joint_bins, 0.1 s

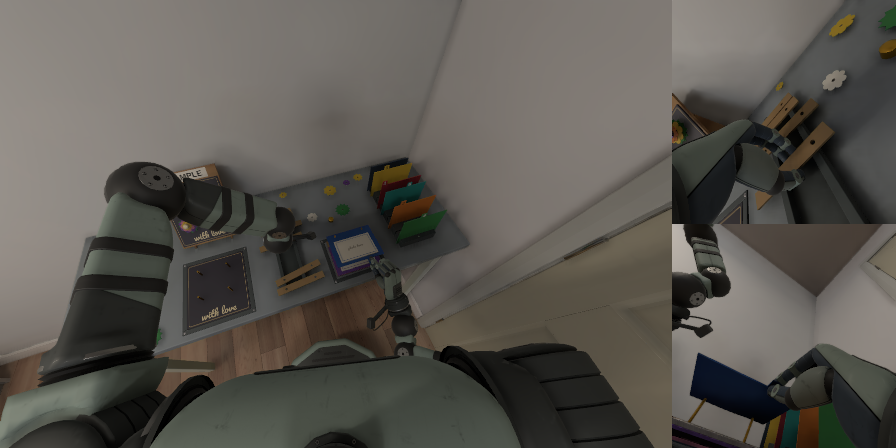R joints -7 31 119 89 -72 -42 -122, 379 -138 72, 89 45 -6, 17 -20 97, 0, tips 13 32 104, 14 42 105, 6 38 53, -8 36 47. L joints 99 9 44 101 59 34 23, 499 127 21, 0 1 -100, -93 -35 0, 19, tips 12 -21 105, 20 -53 106, 5 -53 106, -9 -34 55. Torso joints 765. Base. Head -6 57. Camera 122 -8 685, 53 -5 -84, -10 -99 0

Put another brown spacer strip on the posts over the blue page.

128 128 128 128 128 128 128 1 128 128 128 128 128 128 128 128 128 128 128 128 129 128 128 129 128 128 128 10 128 126 128 128 128 128 128 128 128 128 128 127 128 128 128 128 128 128
